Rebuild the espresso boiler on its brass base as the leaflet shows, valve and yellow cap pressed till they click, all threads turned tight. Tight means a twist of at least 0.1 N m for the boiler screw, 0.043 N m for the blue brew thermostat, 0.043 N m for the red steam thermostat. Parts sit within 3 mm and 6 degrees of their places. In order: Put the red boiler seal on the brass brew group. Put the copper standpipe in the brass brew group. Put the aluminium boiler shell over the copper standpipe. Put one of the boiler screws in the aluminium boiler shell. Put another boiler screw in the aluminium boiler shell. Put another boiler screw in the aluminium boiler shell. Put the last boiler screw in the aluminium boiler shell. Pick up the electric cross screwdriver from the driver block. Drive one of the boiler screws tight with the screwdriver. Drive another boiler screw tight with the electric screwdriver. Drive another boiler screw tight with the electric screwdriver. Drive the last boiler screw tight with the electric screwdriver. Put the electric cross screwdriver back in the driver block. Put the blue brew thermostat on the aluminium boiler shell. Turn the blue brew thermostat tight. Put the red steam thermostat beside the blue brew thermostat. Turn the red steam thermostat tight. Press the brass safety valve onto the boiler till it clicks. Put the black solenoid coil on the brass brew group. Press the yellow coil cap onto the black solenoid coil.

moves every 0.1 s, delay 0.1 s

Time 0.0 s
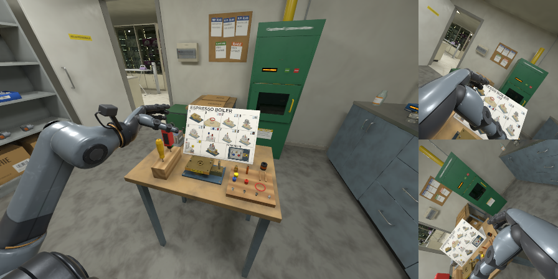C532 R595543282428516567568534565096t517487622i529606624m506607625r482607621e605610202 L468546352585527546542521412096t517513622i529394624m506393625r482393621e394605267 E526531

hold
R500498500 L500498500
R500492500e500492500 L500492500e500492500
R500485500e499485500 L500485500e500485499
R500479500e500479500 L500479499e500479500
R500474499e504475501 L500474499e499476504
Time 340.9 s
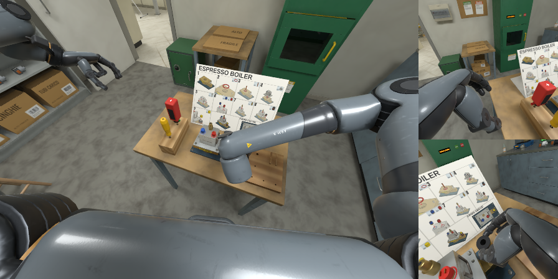C557 R524624330464564568593517533013t517525624i525564625m506545564r486543556e591548297 L404581372547587485470500405061t517492624i527415625m506414624r487460567e382523270 E505556

R500501500
R500502500
hold
R501502499
R501504499
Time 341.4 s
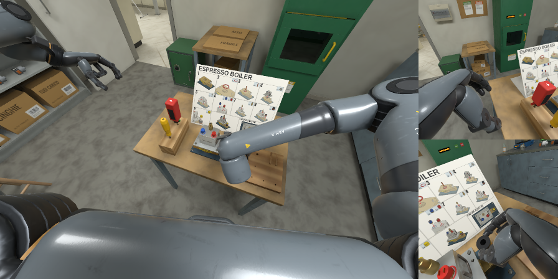C557 R524625330464565568593517533013t517525624i525564625m506545564r486543556e590549298 L404582372547587485470500405061t517492624i527415625m506414624r487460567e382523270 E505556

R500505500
R500505500t502516496
R500505500
R500505500
R501506500
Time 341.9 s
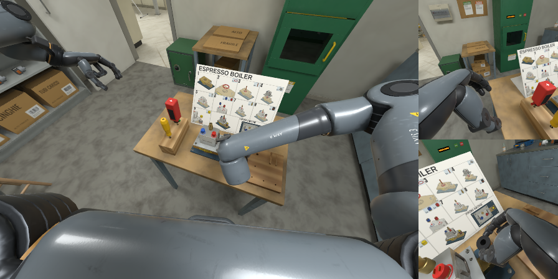C557 R524628330464565568593517533013t516525623i525564625m506545564r486543556e590550298 L404582372547587485470500405061t517492624i527415625m506414624r487460567e382523270 E505556

R501506500
R501505500
R500505500
R500505500
R501506500
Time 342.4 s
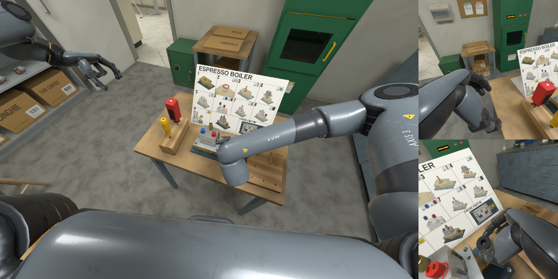C557 R524631330464564568593517532013t516525623i525564625m506545564r486543556e589552298 L404582372547587485470500405061t517492624i527415625m506414624r487460567e382523270 E505556

R501506499e497500502
R501506499e496498503
R500505500e495499503
R500505500e496501502
R501505500e496500502
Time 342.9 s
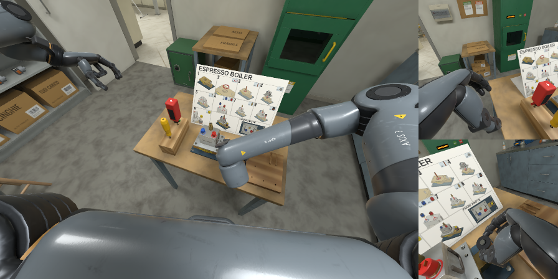C557 R524634330464564568593517533013t516525623i525564625m506545564r486543556e587553299 L404582372547587485470500405061t517492624i527415625m506414624r487460567e382523270 E505556

R501505500
R501505500
R501504500
hold
R500500500
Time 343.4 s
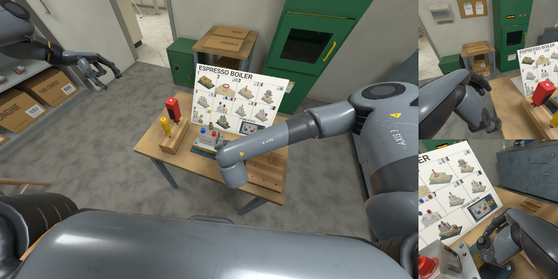C557 R524636330464564568593517533014t516524624i525564625m506545564r486543556e586553300 L404581372547587485470500405061t517492624i527415625m506414624r487460567e382523270 E505556

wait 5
Rt501508498i499492498
Rt499500500i500499500
Rt500499500i500501500
Rt500499500i500502500
Rt500498500i500502500
Rt500498500i500503500
Rt501493500i501509500m500499504r500498504
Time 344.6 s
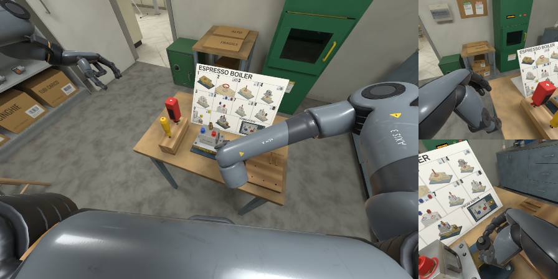C557 R524636330464565568593517533017t516522624i525566625m506545564r486543556e586553300 L404581372547587485470500405061t517492624i527415625m506414624r487460567e382523270 E505556

Rt501495500i501508500m500500506r500497506
Rt501497500m500500506r500498507
Rm500500506r500499506
Rt500501500m500499505r500500504
Rm500499504r500500503
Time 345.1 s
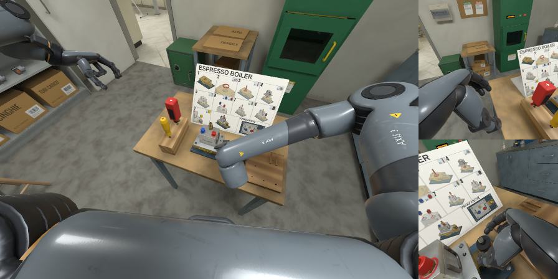C557 R524636330464565568593517533026t517517624i526575625m506544570r487540564e586553300 L404581372547587485470500405061t517492624i527415625m506414624r487460567e382523270 E505556

hold
Rm500500501
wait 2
R502489497
R503477495
R504469493
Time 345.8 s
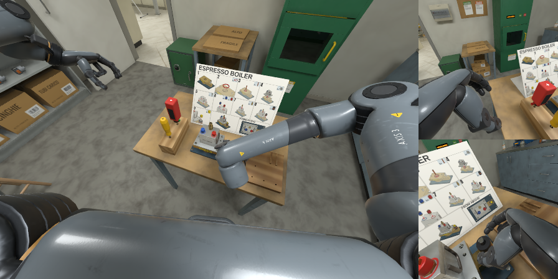C557 R524634329464565568593517533025t517518624i526575625m506544574r487540566e587552300 L404581371547587485470500405061t517492624i527415625m506414624r487460567e382523270 E505556

R504465492
R504468493
R503475495
R502486497
R500495500
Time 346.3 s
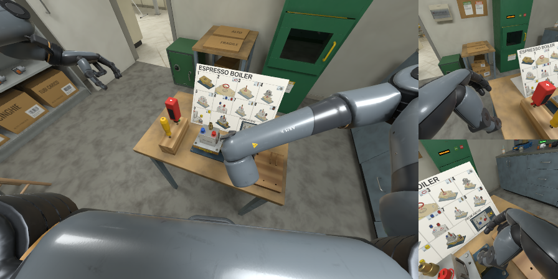C557 R526618326464565567593517533025t517518624i526575625m506544574r487540566e592541297 L404581372547587485470500405061t517492624i527415625m506414624r487460567e382523270 E505556

hold
hold
R507507507499502500500t500503500i500496500
R514515512498504500500
R522523504497507500500t500508499i499492498m500500499r500500499
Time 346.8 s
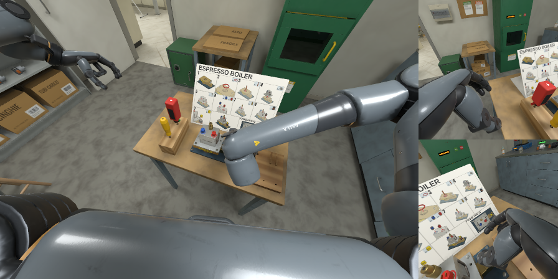C557 R527617327465565568593517531024t517518624i526574625m506544574r487540566e593540296 L404581372547587485470500405061t517492624i527415625m506414624r487460567e382523270 E505556

R528526491496509501500t500501500i500498500m500500501r500500501
R528523476496510501500t500505499i499494499m500500499r500500499e509512494
R524519466496510500500t500499501i500502501m500500501r500500501e499503501
R519519469496508500500e489499507
R513519479498506500500e490503507
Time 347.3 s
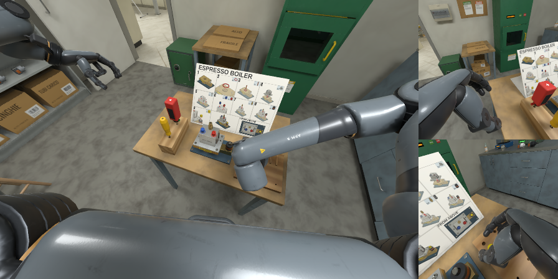C557 R541630319475569568597520515015t517524623i525567625m506544574r487540566e596544294 L403581372547587485470500405061t517492624i527415625m506414624r487460567e381523270 E505556

R507518491e493509505
R502515501499501500500
R500509503
hold
hold
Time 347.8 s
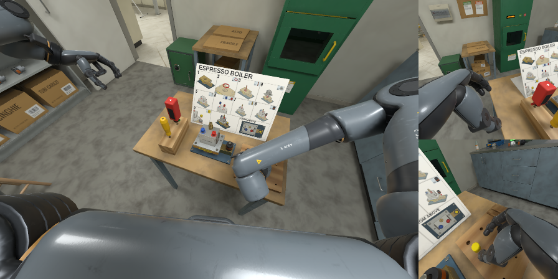C557 R545638314479571567597521509018t517522624i526570625m506544575r487540567e593547296 L404581372547587485470500405061t517492624i527415625m506414624r487460567e382523270 E505556

hold
R498505506
R497510511
R496513513
R497513512
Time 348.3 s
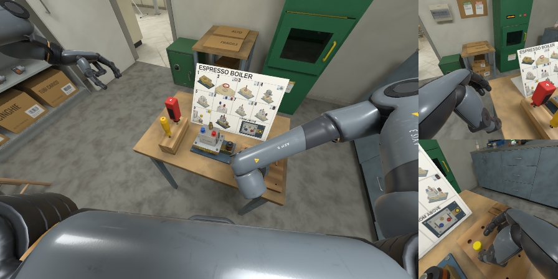C557 R544640317479571567597521509018t517522624i526570625m506544575r487540567e592549297 L404581372547587485470500405061t517492624i527415625m506414624r487460567e382523270 E505556

R497510510
R498507508
R499504504
hold
hold
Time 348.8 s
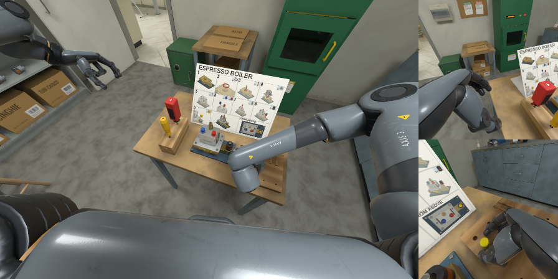C557 R542645322479571567597521509018t517522624i526570625m506544575r487540567e590552298 L404581372547587485470500405061t517492624i527415625m506414624r487460567e382523270 E505556

Rt500505500i500496500
Rt500507500i499494500
Rt500507500i499494500
Rt500506500i499494500
Rt500506500i499494500
Rt500501499i500497499
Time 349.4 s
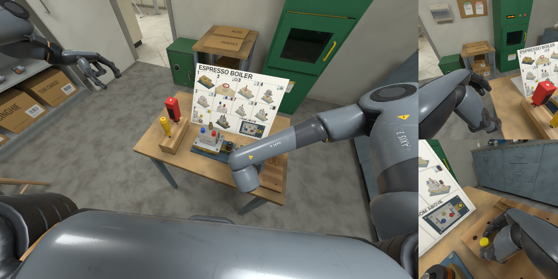C557 R542645322479571567597521509008t517529624i525564625m506544575r487540567e590552298 L404581372547587485470500405061t517492624i527415625m506414624r487460567e382523270 E505556

Rt501508497i499492497m500500499r500500499
Rt502515495i499485494m500500497r500500497
Rt503521493i499481492
Rm500500497r500500497
Rm500500497r500500497
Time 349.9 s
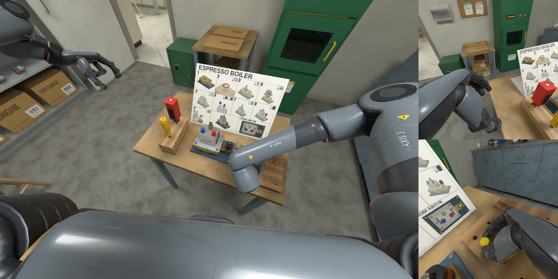C557 R542645322479571567597521509004t515532623i525561625m506544573r487540565e590552298 L404581372547587485470500405061t517492624i527415625m506414624r487460567e382523270 E505556

Rt505518494m500500497r500500497
Rm500500497r500500497
R500498500
R499489500m500500497r500500497
R497477501
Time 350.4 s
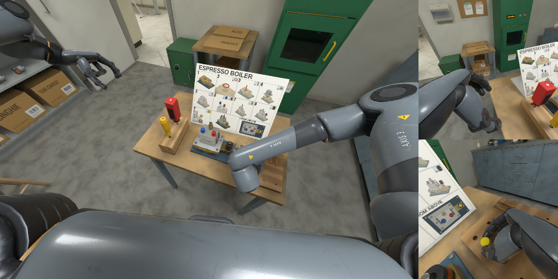C557 R542645322479571567597521509003t514533623i525561624m506544568r487540560e590552298 L404581372547587485470500405061t517492624i527415625m506414624r487460567e382523270 E505556

R489467505500497500500
R480463509500493499500m500500497r500501498
R473465513500491499500
R469470515500491500500
R470479514500492500500t506518495m500501499r500502499
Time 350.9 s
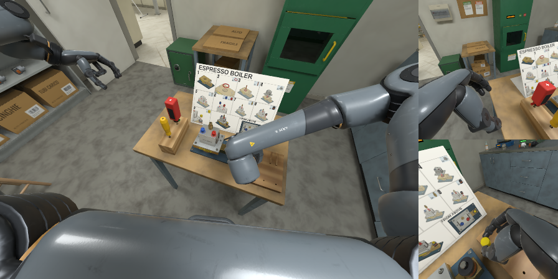C557 R534628325473571565596520518003t514533623i525561624m506544564r487541557e590540298 L404581372547587485470500405061t517492624i527415625m506414624r487460567e382523270 E505556

R474487511501494500500
R484500506
R495510502500499500500
R500509500
hold
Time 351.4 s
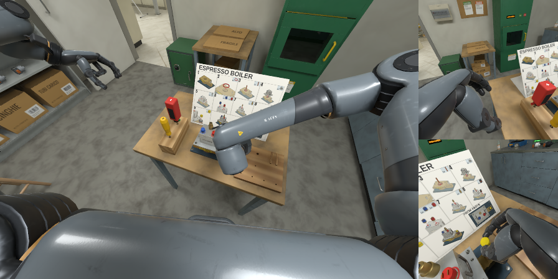C557 R523624330468571563595520526004t515532623i525561624m506545563r486543556e584539301 L404581372547587485470500405061t517492624i527415625m506414624r487460567e382523270 E505556

hold
Rt506518494
R500500500
R500502500500500501500
R499505500
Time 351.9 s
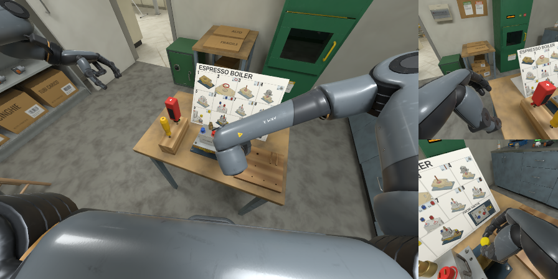C557 R523625330468571563594520526004t516532623i525561624m506545563r486543556e584539301 L404581372547587485470500405061t517492624i527415625m506414624r487460567e382523270 E505556

R499505499500500501500
R500504499
R500503500
R500502500
hold
